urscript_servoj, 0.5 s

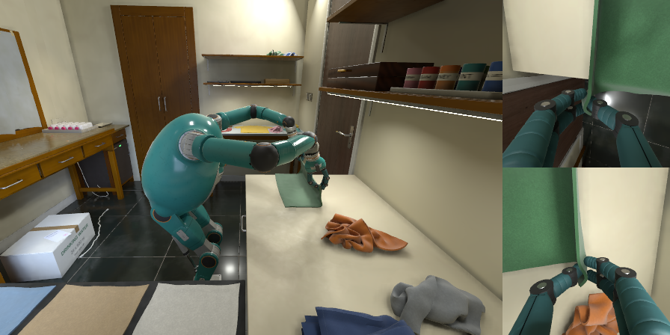R joints 102 69 -69 99 -101 73 -125, 615 -203 905, 37 8 -93, 93 0 37, 0, tips 0 -11 147, 12 5 147, -12 5 147. L joints 113 69 -84 99 -96 66 -124, 617 195 903, 37 -8 -93, -93 1 -37, 0, tips 0 6 147, 12 -7 148, -12 -4 147. Torso joints 397. Base. Camera 262 -1129 1347, 4 93 -36, 100 -3 1
servoj([1.7860, 1.2033, -1.2085, 1.7272, -1.7574, 1.2817, -2.1872]) # right
rq_move(255) # right
set_thumb([0.000, -0.011, 0.147]) # right
set_index([0.012, 0.005, 0.147]) # right
set_middle([-0.012, 0.005, 0.147]) # right
servoj([1.9674, 1.2087, -1.4690, 1.7198, -1.6793, 1.1541, -2.1560]) # left
rq_move(255) # left
set_thumb([0.000, 0.006, 0.147]) # left
set_index([0.012, -0.007, 0.148]) # left
set_middle([-0.012, -0.004, 0.147]) # left
set_torso([0.397])
set_base([0.000, 0.000, 0.0000])

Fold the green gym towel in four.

servoj([1.7584, 1.3007, -1.2300, 1.9539, -1.8535, 1.2328, -2.0296]) # right
set_thumb([0.000, 0.022, 0.126]) # right
set_index([0.012, -0.019, 0.134]) # right
set_middle([-0.012, -0.020, 0.133]) # right
servoj([1.9460, 1.2976, -1.4731, 1.9399, -1.8040, 1.1296, -1.9919]) # left
set_thumb([0.000, -0.010, 0.138]) # left
set_index([0.012, 0.007, 0.141]) # left
set_middle([-0.012, 0.008, 0.141]) # left
